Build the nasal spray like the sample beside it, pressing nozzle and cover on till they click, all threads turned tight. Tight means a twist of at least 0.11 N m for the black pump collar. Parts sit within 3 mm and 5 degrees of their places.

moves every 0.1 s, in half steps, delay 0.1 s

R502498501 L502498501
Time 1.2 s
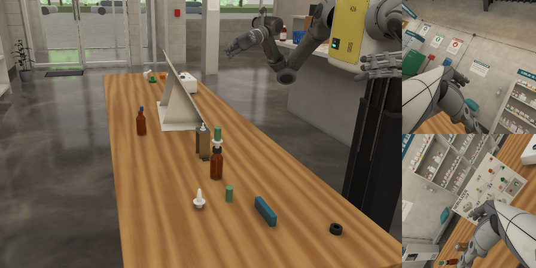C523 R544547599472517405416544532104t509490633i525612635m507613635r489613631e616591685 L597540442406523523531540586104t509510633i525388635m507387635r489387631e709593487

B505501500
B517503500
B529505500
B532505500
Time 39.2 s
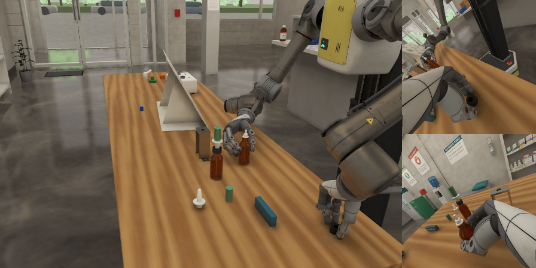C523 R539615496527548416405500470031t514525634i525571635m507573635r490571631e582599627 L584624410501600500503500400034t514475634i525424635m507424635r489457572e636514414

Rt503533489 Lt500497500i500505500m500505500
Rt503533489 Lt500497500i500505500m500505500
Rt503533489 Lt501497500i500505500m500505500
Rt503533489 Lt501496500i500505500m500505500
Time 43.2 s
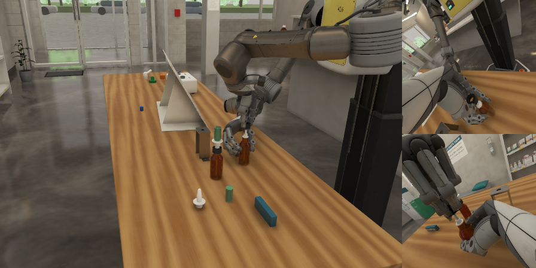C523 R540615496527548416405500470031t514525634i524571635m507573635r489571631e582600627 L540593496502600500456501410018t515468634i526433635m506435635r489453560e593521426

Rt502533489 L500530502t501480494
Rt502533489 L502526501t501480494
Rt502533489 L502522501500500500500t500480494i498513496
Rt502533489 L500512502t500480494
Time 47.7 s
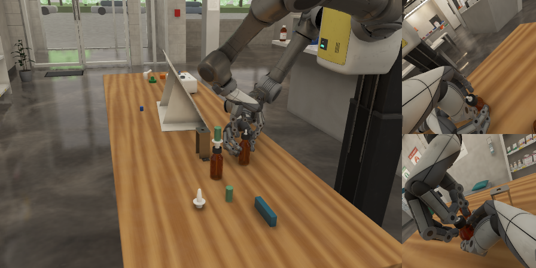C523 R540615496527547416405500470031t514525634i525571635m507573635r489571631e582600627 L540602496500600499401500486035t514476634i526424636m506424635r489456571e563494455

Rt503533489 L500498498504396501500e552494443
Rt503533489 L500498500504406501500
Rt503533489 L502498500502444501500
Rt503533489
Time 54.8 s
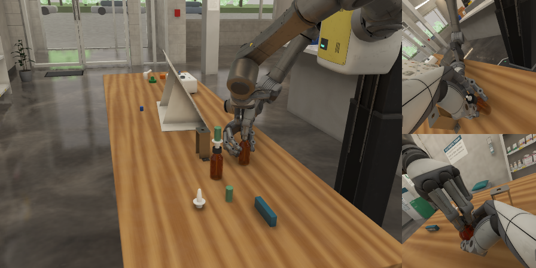C523 R540615496527547416405500470031t514525634i525571635m507573635r489572632e582600627 L540602496500600501483501401021t515468634i526431636m507431635r489456571e583491435

Rt503533489 L503498503500510500500t502478493i498511496m500510496r500500497
Rt503533489 L503498503500546500500t502479493r500500497
Rt503533489 L503498503498580500500t502479493r500500497e452528532
Rt503533489 L503498503498596500500t502479493r500500497
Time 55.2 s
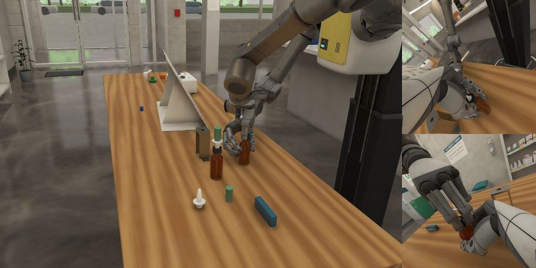C523 R540615496527548416405500470031t514525634i525571635m507573635r489571631e582600627 L540603495500600501468501405019t516467634i526432635m507432635r489456567e581494436

Rt503533489 L503498503498598500500t502479493r500499497e440520551
Rt503533489 L505498503498598500500t502479493r500499497
Rt503533489 L505498503498598500500t501479493r500499497e447508556
Rt503533489 L504498501498598500500t501479493r500499498
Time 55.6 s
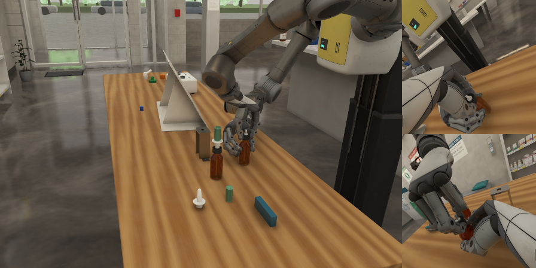C523 R540615496527547416405500470031t514525634i525571635m507573635r489571631e582600627 L540603496499600501413500450019t516467634i526432635m507432635r489455563e570498445

Rt503533489 L504498501498600500500t501478493e457500553
Rt503533489 L504498501496600501500t501478493r500499499
Rt502533489 L504498501496598501500t501478493e471490544
Rt502533489 L504498501498598500500t501478493
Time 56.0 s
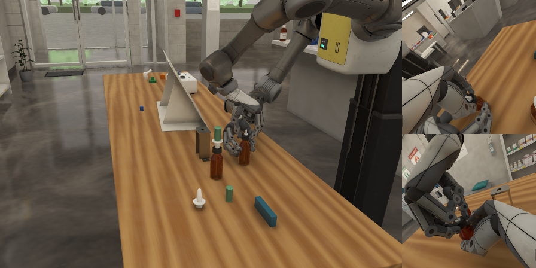C523 R540615496527547416405500470031t514525634i525571635m507573635r489571631e582599627 L540603496499600502403499523019t516468634i526432635m507433635r489454561e561498455

Rt502533489 L504498499498600500500t501478493
Rt502533489 L504498499499600502500t501478493e490488519
Rt502533489 L504498499499596502500t501478493
Rt502533489 L504498499499588502500t501478493
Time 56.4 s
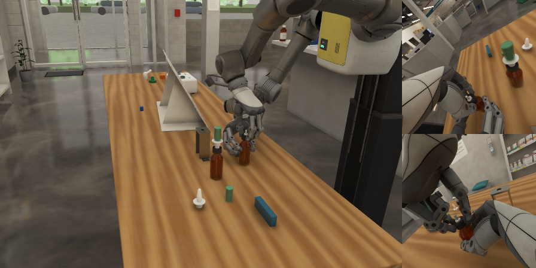C523 R540615496527547416405500470031t514525634i525571635m507573635r489571631e582600626 L540603496500600501444499583019t516468634i526432635m507433635r489454560e558496461

Rt502533489 L502498500499582502500t501478493e500480508
Rt502533489 L504498499499560502500t501478493e495464522
Rt502533489 Lt501479493i499510497m500508497
Rt502533489 L502498500500506500500t500490498i499505499m500504499
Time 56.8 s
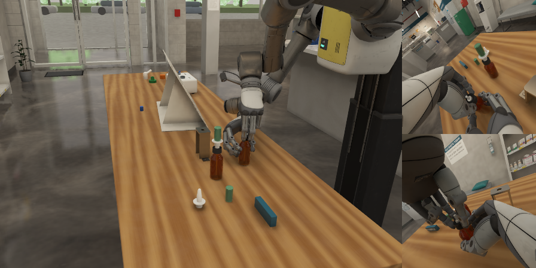C523 R540615496527547416405500470031t514525634i525571635m507573635r489571631e582599627 L540603495500600501499499600019t516468634i526432635m507433635r489454560e558491463

Rt502533489 Lt500501500i499500500m499500500
Rt502533489 Li499499500m500499500
Rt502533489r501497499 Li500499500
Rt502533489 Lt500499500i500499500m500499500
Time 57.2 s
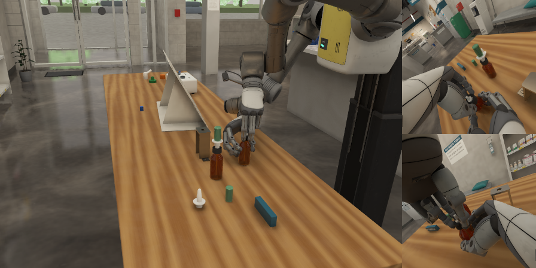C523 R540615496527547416405500470031t514525634i525571635m507573635r489571631e582599626 L540603495500600501501499600022t515470635i525431635m506432635r489454560e558490463

Rt502533489 Lt500500499i500498500m500498500
Rt502533489 Lt499504500i500495500m500494500r500500501
Rt502533489 Lt499505499i500494500m500493500r500502505
Rt502533489 Lt499505500r500503507
Rt502533489 Lt500502500r500503507
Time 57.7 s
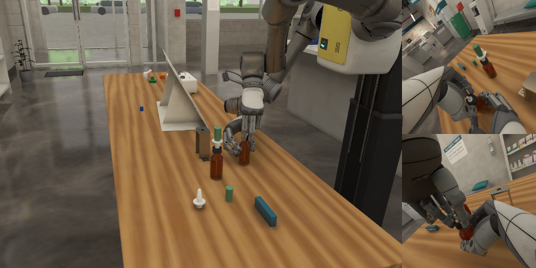C523 R540615496527547416405500470031t514525634i525571635m507573635r489572631e582599627 L541603495500600501501499600031t515474634i525427635m507427635r489454562e558490463

Rt502533489 Lr500501506
Rt502533489 Lt500499500
Rt502533489 L500498502500472500500r500499503
Rt502533489m499490497 L500498502500430500500
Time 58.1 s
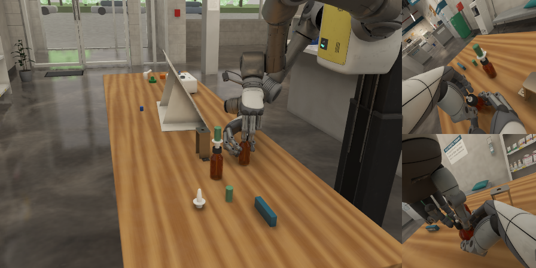C523 R540615496527547416405500470031t514525634i525571635m507573635r489572631e582599627 L541603495500600501501499600035t514476634i525424635m506424635r489457570e558490463

Rt502533489 L501500504500404500500r500500501e492510510
Rt502533489 L501500504500396498500
Rt502533489 L502498501501396498500
Rt502533489 L502498501501396498500e510512479
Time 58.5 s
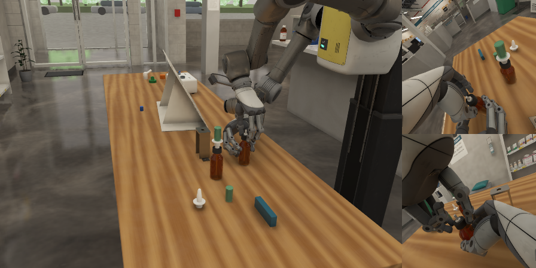C523 R540615496527547416405500470031t514525634i525571635m506574635r489572631e582600627 L540603496499600500442499581035t514475634i525424635m506424635r489457571e557492464

Rt502533489 L500498502501394498500
Rt502533489 L500498502501394498500e520512464
Rt502533489m500489497 L500498500502396500500
Rt502533489 L500498500502396500500e534508451
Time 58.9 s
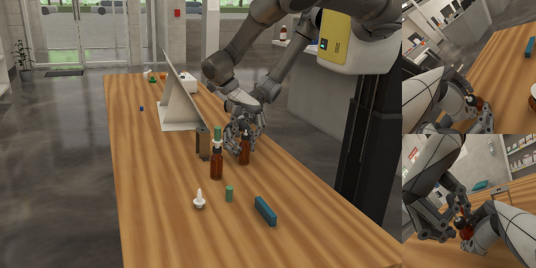C523 R540615496527547416405500470031t514525634i525571635m506574635r489572631e582600627 L541603496500600501401499516035t514475634i525424635m506424635r489457571e560494458

Rt502533489 L500498500501396498500
Rt502533488 L500498500501394498500e547500446
Rt502533488 L502500500502394500500
Rt502533488 L500498500502396500500
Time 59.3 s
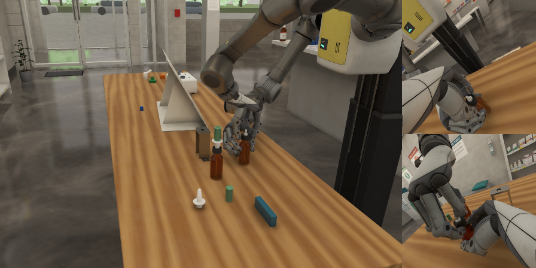C523 R540615496527547416405500470031t514525634i525571635m506574635r489572631e582600627 L540603496500600500419500441035t514475634i525424635m506424635r489457571e569494447

Rt502533489 L500498500502422500500e551502453
Rt502533489 L502498500502464500500
Rt502533489
Rt502533489 L500498502
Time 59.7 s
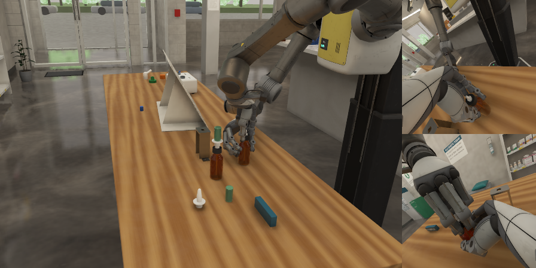C523 R540615496527548416405500470031t514525634i525571636m507574635r489572631e582599627 L540603496500600501461501408035t514475634i525424635m506424635r489457571e579493438

Rt502533489 L500498502500500502500
Rt502533489r500497500 Lt501496500i500504500m500503500
Rt502533489 Lt501495500i500505500m500505500
Rt502533489
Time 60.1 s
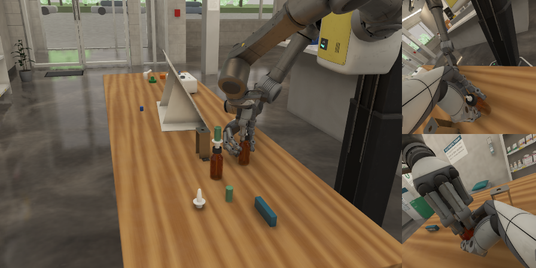C523 R540615496527547416405500470031t514525634i525571636m507574635r489572631e582600627 L540603496500600501462501408034t514475634i525424635m506424635r489457571e579493437

Rt502533489i498483494r500496499 Lt501496500i500505500m500505500
Rt502533489 Lt501496500i500505500m500505500
Rt502533489 Li500505500m500505500
Rt502533489 Lt500499500i500501500m501500500
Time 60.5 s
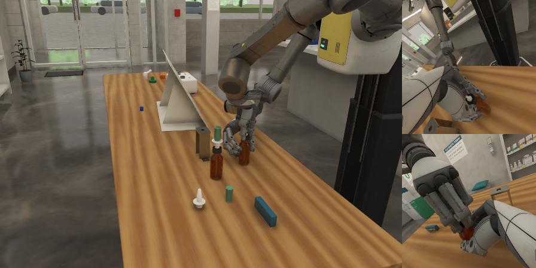C523 R540615496527548416405500470031t514525634i525571635m507574635r489572631e582600627 L540603496500600501462501408023t515470634i526431636m506431635r489457571e579493437

Rt502533489 Lt501491497i499504498m500503498r500500498
Rt502533489 Lt501483495i499507497m500507496r500500497
Rt502533489 Lt502479493i498510497m499510496r500500497
Rt502533489 L502498501500528500500t502480494r500500497
Rt502533489 L502498501498570500500t502480494i498510497r500500497e458518532
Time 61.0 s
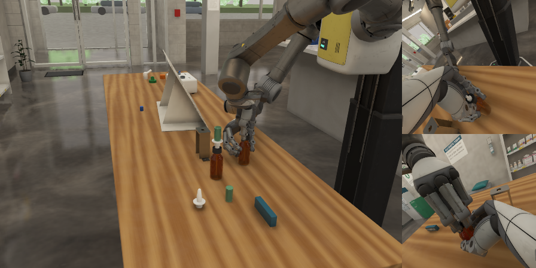C523 R540615496527548416405500470031t514525634i525571635m507574635r489572631e582600627 L540603496500600501459501409019t516468634i525432635m506432635r489457569e579494437

Rt502533489 L502498501498596500500t502480494r500500497
Rt502533489 L501498504498604500500t501480494r500500497e440516557
Rt502533489 L503498503498604500500t501480494i499510497r500499497
Rt502533489 L504498501498604500500t501480494r500499497e448506559
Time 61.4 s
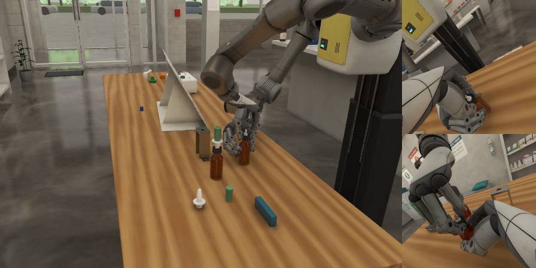C523 R540615496527547416405500470031t514525634i525571635m507574635r489572631e582600627 L540603496500600502409500457019t516468634i525432635m506433635r489457565e570497446

Rt502533489 L504498501499604502500t501480494r500499497
Rt502533489 L502498501497606503500t501479493e463494552
Rt502533489 L502498501497606503500t501479493r500499498
Rt502533489m500489496 L502498501496604501500t501479493e478490536
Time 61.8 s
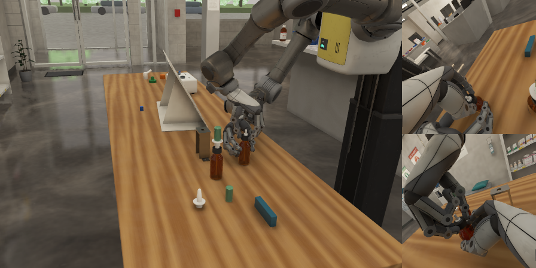C523 R540615496527547416405500470031t514525634i525571635m507574635r489572631e582600627 L540603496500600502406499535019t515468634i525433635m506433635r489455561e561497456

Rt502533489 L504498499498604500500t501479493r500498499
Rt502533489 L504498499499606502500t501479493e490486521
Rt502533489 L502498500499596502500t501479493m500507497
Rt502533489 L502498501499580502500t501479493
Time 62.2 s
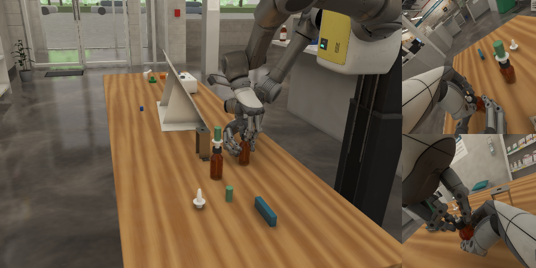C523 R540615496527547416405500470031t514525634i525571635m507574635r489572631e582600626 L540603495500600501458499591019t515468634i525433635m506433635r489453560e558495462

Rt502533489 L502500501500570502500t501479493e500480508
Rt502533489 L502498500500552502500t501479493e494458528
Rt502533489 L504498499500524502500t501480493
Rt502533489 Lt500489498i499505499m500504499
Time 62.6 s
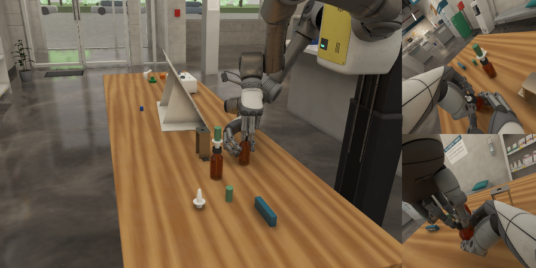C523 R540615496527547416405500470031t514525634i525571635m507574635r489572631e582600627 L540603495500600501502499600019t516468634i525433635m506433634r489453560e557489465

Rt502533489 L502498500500500500500t500499500i500501500m500500501
Rt502533489 Lt500501500i500499500m500499500
Rt502533489
Rt502533489 Lt500500499i500499499m500499499
Rt502533489 Li500498500m500498500
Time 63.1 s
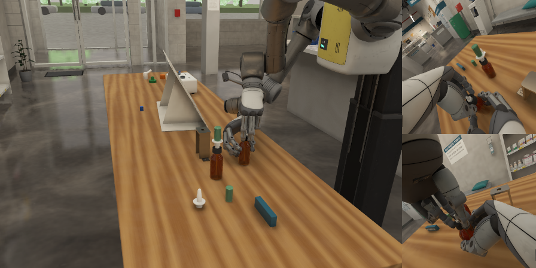C523 R540615496527547416405500470031t514525634i525571635m507574635r489572631e582600626 L540603495500600501502499600023t515471634i526431635m506432635r489453560e557488465

Rt502533489 Lt499504500i500495500m500495500
Rt502533489 Lt499505500i500493501m500493501r500502505
Rt502533489 Lt499505500r500503507
Rt502533489 Lt500502500i500497500m501497500r500502508
Rt502533489 Lr500501506
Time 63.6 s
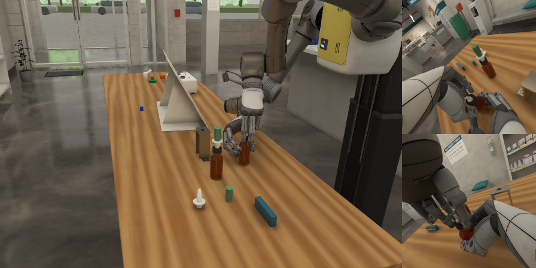C523 R540615496527547416405500470031t514525634i525571635m507574635r489572631e582600627 L540603495500600501502499600034t514475634i526425636m506425635r489455564e557488465

Rt502533489 Lt500499500
Rt502533489 L502498501500476500500m500499500r500500502
Rt502533489 L502498501500436500500r500500501
Rt502533489 L501498504500408498500r500500501e491510512
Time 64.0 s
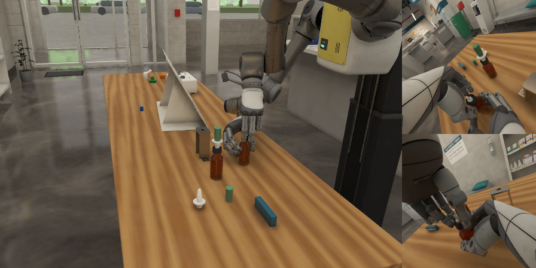C523 R540615496527548416405500470031t514525634i525571635m507574635r489572631e582600627 L540603495499600501495499600035t514475634i526424635m507424635r489456570e557488465

Rt502533489 L501500504501398498500
Rt502533489 L501498504501396498500
Rt502533489 L500498502501394498500e506516482
Rt502533489 L500498502501396498500
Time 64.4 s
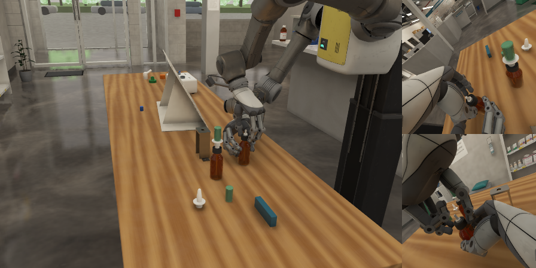C523 R540615496527547416405500470031t514525634i525571635m507574635r489572631e582600626 L540603496499600501430499571035t514475634i526424635m507424635r489456571e557491465

Rt502533489 L500498502502396500500e518514465
Rt502533489 L500500502502396500500
Rt502533489 L500498500501396498500e532512451
Rt502533489 L500498500501396498500
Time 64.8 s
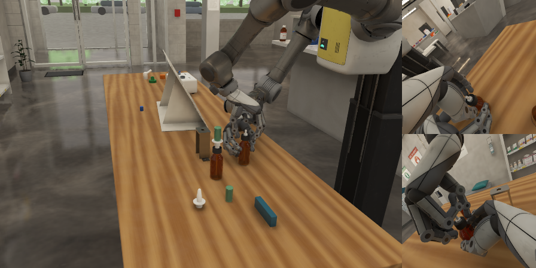C523 R540615496527547416405500470031t514525634i525571635m507574635r489572631e582600627 L540603496499600501400499500035t514475634i526424635m507424635r489456571e561493457

Rt502533489 L500498500502396500500e544502444
Rt502533489 L500498498502396500500
Rt502533489m499489496 L500498500502396500500
Rt502533489 L502498500502420500500
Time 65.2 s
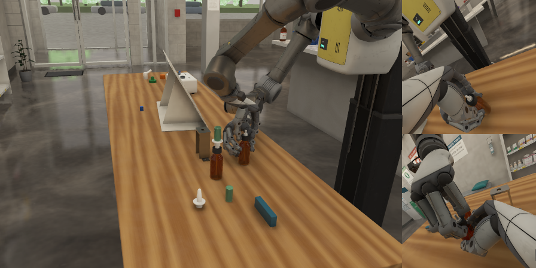C523 R540615496527548416405500470031t514525634i525571635m507574635r489572631e582599627 L540603496499600501429500429035t514475634i526424635m507424635r489456571e571493445

Rt502533489 L502498500502460501500
Rt502532489 L500498502
Rt502532489
Rt502533489 Lt500497500i500503500m500503500
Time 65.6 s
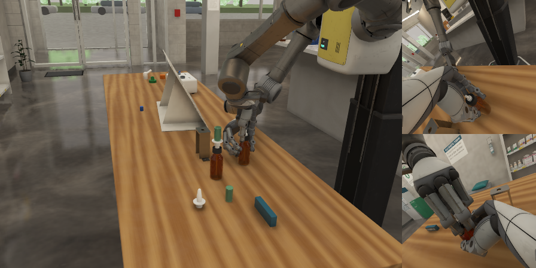C523 R540615496527548416405500470031t514525634i525571635m507574635r489572631e582599627 L540603496499600501460501409035t514475634i526424635m507424635r489456571e578492439

Rt502533489 L502498501t501496500i500505500m500504500
Rt502533489 Lt501496500m500504500
Rt502533489 Lt501496500i500505500m500504500
Rt502533489 Li500505500m500504500
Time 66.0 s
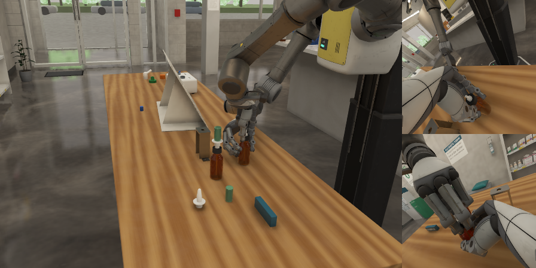C523 R540615496527548416405500470031t514525634i525571635m507574635r489572631e582599627 L540603496499600501459501409028t515472634i526428635m507427635r489456571e578492439

Rt502533489 Lt500497500i500505500m500504500
Rt502533489 Lt500499500i500501500m500504500
Rt502532489 Lt500501500m500502500
Rt502532489 Lt500493499i499505499m500503499r500500499
Rt502532489 Lt501485496i499509497m500506497r500500497
Rt502532489 Lt501488497i499507498m500505498
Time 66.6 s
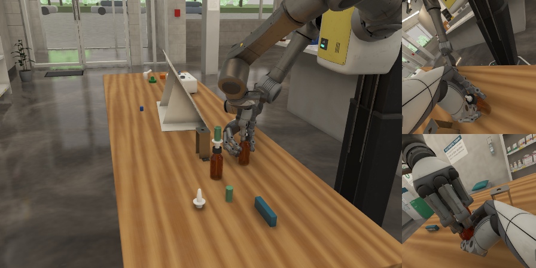C523 R540615496527548416405500470031t514525634i525571635m507574635r489572631e582599627 L540603496499600501459501409021t515469634i526432636m507432635r489456571e578492439

Rt502533489 Lt501488497i499508498m500506498r500500497
Rt502533489 L502498501498522500500t501487497r500500497
Rt502533489 L502498501498562500500t501487497r500500497
Rt502532489 L500500502498590500500t501487496r500500497e448526543
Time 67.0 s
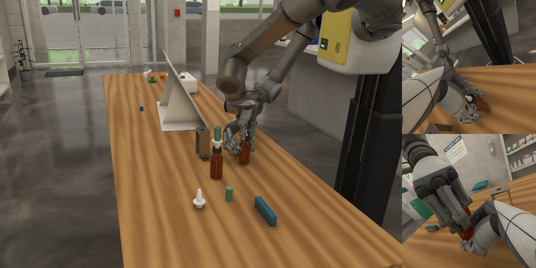C523 R540615496527548416405500470031t514525634i525571635m507574635r489572631e582599627 L540603496499600501448500415020t515468634i526432636m507432635r489456567e577493440

Rt502532489 L500500502498600500500t501486495i498508497m499506497r500499497
Rt502533489 L503498503498600500500t501484495i498509497m499507497r500499497e447512556
Rt502533489 L504498501498600500500t501482494i498510496m499508496r500499497e452502557
Rt502533490i498484495 L502498501498600500500t501480494i498510497
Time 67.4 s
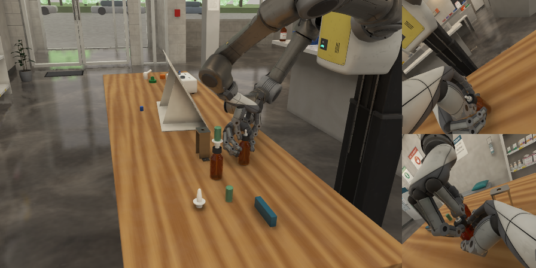C523 R540615496527547416405500470031t514525634i525571635m507574635r489572631e582600627 L540603496499600502404500473019t515468634i526433635m506433634r489455563e567497449

Rt502533490 L503498503499600502500t501480494r500499498e464496549
Rt502533489 L502498501499600502500t501480494
Rt502533489 L504498501497600503500t501480494m500507498r500498499e477486540
Rt502533489 L504498501497600503500t501480494
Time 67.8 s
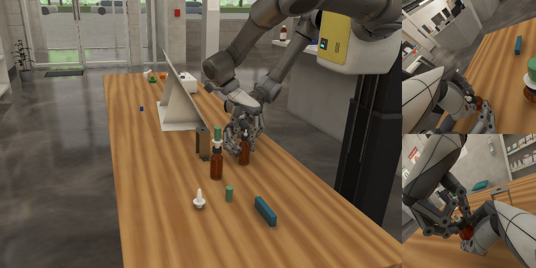C523 R540615496527547416405500470031t514525634i525571635m507574635r489572631e582599627 L540603496500600503407499538019t515468634i525433635m506433634r489454561e560496459

Rt502533489 L502498501499600502500t501480494
Rt502533489 L502498500499598502500t501480494e495486514
Rt502533489 L504498499499600502500t501480493
Rt502533489 L504498501500578502500t501480493
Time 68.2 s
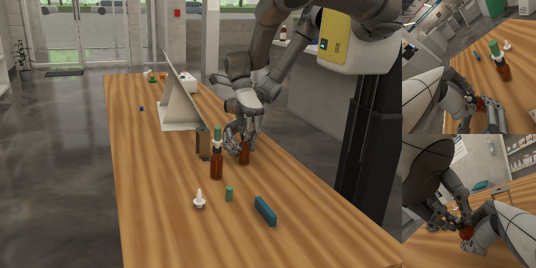C523 R540615496527547416405500470031t514525634i525571635m507574635r489572631e582600626 L540603495500600501467499594019t515468634i525433635m506434634r489453560e557493463

Rt502532489 L504498501500536502500t500480494m501505498
Rt502532489 Lt500480494i499512496
Rt502532489 L502498501500502500500t500481494
Rt502532489 Lt500481494m500504498
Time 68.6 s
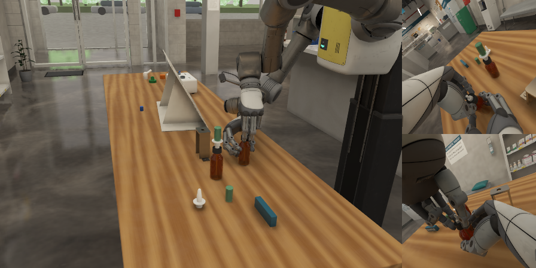C523 R539615496526547416405500470031t514525634i525571635m507574635r489572631e582600626 L540603495500600501492499600018t516468634i526432636m506435634r489453560e558492463

Rt502532489 Lt500480494
Rt502532489 Lt500480494
Rt502533489 Lt500490497i499506498m500502499
Rt502533489m499489497 Lt500501500i499500500m501500500
Rt502533489 Li500499500m500499500
Rt502532489
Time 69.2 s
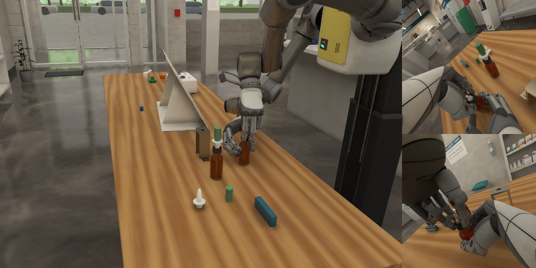C523 R540615496526547416405500470031t514525634i525571635m506574635r489572631e582600626 L541603496500600501492499600020t515469634i526431636m506434634r489453560e558492463

Rt502532489 Lt500500499i500499500m500499500
Rt502532489 Li500499500m500498500
Rt502532489 Lt499504500i500495500m500494500
Rt502532489 Lt499506500i500493499m500490500r500502505
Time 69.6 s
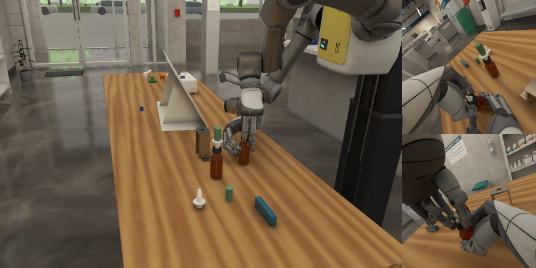C523 R540615496527547416405500470031t514525634i525571635m506574635r489572631e582600627 L541603495500600501493499600023t515471633i526430636m506433634r489453560e558492463

Rt502532489 Li500495500m500492501
Rt502532489 Lt500502501m500496501r500501506
Rt502532489 L500500500500478500500t500499500r500501506
Rt502532489 L500500500500438500500r500501505
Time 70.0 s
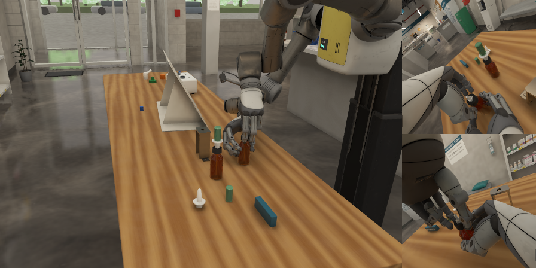C523 R540615496527547416405500470031t514526634i525571635m506574635r489572631e582600627 L541603495500600501493499600036t514477634i526424636m506424635r489455565e558492463

Rt502532489 L500498502500410500500t500499500r500502504
Rt502532489 L500498502500402498500
Rt502532489 L500498502500402498500e502514491
Rt502532489 L500498502500402498500
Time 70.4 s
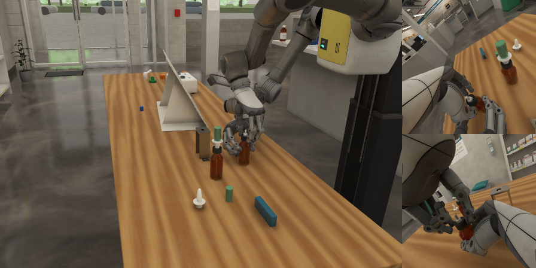C523 R540615496527547416405500470031t514526634i525571635m506574635r489572631e582600627 L540603495500600501439499579035t514475634i526424636m506424635r489457571e558494462

Rt502532489 L502498501500402498500e513512476
Rt502532489 L502500500500402498500
Rt502532489 L500498500500402500500e526508461
Rt502532489 L502498500502400500500
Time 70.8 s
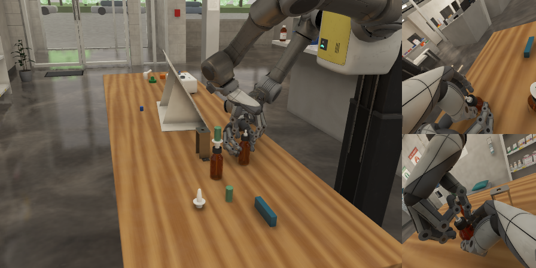C523 R540615496527547416405500470031t514526634i525571635m506574635r489572631e582600627 L540603496500600500402500517035t514475634i526424636m506424635r489457571e561496457

Rt502532489 L502498500502400500500e540502450
Rt502532489 L501498498501402498500
Rt502532489 L502498500500402498500e548494450
Rt502532489 L502498500500402500500e551484453
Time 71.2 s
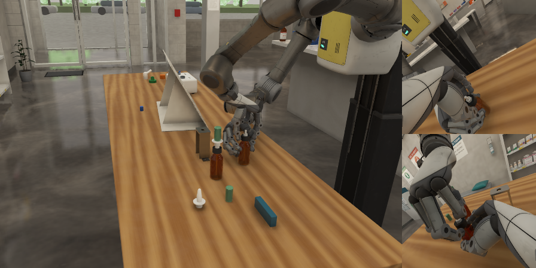C523 R540615496527547416405500470031t514526634i525571635m506574635r489572631e582600627 L540603496500600500416500446035t514475634i526424636m506424635r489457571e569496447

Rt502532489 L500498500500400500500
Rt502532489 L502498500502400500500
Rt502532489i498483494 L502482501502424501500t500503500i500497500m500497500e553482463
Rt502532489 L502452501500464502500i500496500m500496500e540470478
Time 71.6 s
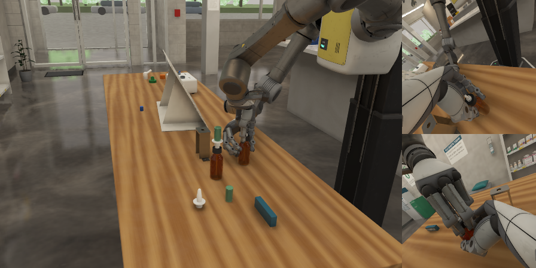C523 R540615496527547416405500470031t514526634i525571635m506574635r489572631e582600627 L540604495501600500475500403035t514475634i526424636m506424635r489457571e580492437

Rt502532489 L502436501e530466489
Rt502532489 L503438503e521470495
Rt501532489 L502456501502500500500e516482496
Rt501532489
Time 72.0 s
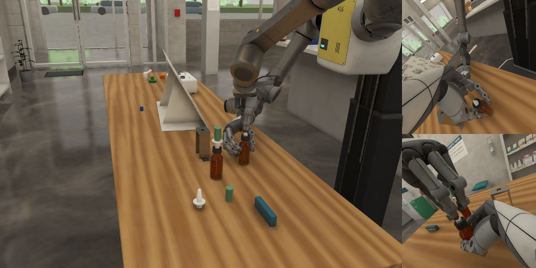C523 R540615496527547416405500470031t514525634i525571635m506574635r489572631e582599627 L540592495500600500491500400041t514478634i526420636m506420635r489457571e588484433

Rt501532489
Rt501532489 L500500502
Rt501532489
Rt501532489 Lt500501500i499499500m500501500
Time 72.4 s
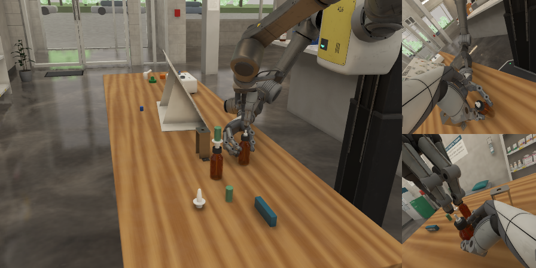C523 R540615496527548416405500470031t514525634i525571635m506574635r489572631e582600627 L540590495501600501491501400042t514478634i526420636m506420635r489457571e589483433

Rt501532489 L502498501t499508501i498491501m499511494
Rt501532489 Lt497519501i495479501m499524478
Rt501532489 Lt496527500i493472499m500530458
Rt501532489 Lt496525498i493477497m501521453
